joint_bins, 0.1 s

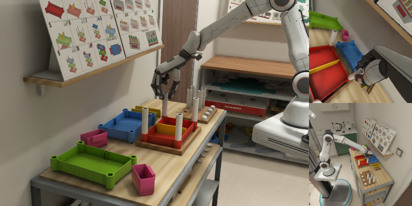R joints -17 17 109 39 34 -81, 602 276 174, 1 3 -100, 61 79 3, 18, tips 21 45 177, 34 83 179, 9 87 178, -14 57 94, -30 55 84. Torso joints 520. Base. Camera -497 1471 667, 66 -68 -31, -71 -71 3

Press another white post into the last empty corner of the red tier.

128 128 128 128 128 128 3 129 135 125 127 125 126 128 126 126 128 128 127 128 128 127 128 128 128 128
